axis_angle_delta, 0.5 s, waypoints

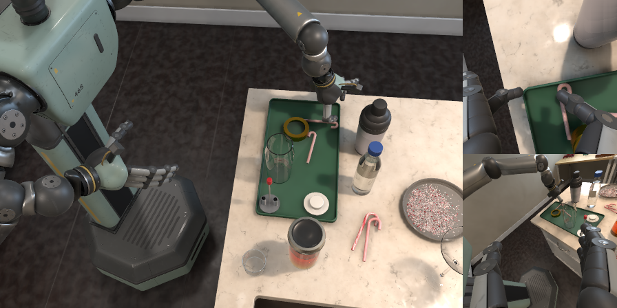R 386 -150 327, 27 85 -45, 88 -41 -24, 126, tips 0 -75 145, 23 74 147, 0 74 147, -23 74 147. L 711 325 38, 33 17 -93, -2 -98 -19, 52, tips 0 36 134, 23 -100 132, 0 -34 135, -23 -100 132. Camera 823 -532 1160, -27 45 -85, 91 40 -7

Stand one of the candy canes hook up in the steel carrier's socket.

right position: -0.1 0.0 0.0; rotation: -0.30 -0.93 0.20 0.1
left position: -1.6 -3.1 0.4; rotation: -0.07 -0.79 0.60 20.6; gripper: 2.9; thumb: 0.0 -1.0 -0.4; index: 0.0 -0.3 -0.3; middle: 0.0 1.4 -0.4; ring: 0.0 -0.3 -0.3
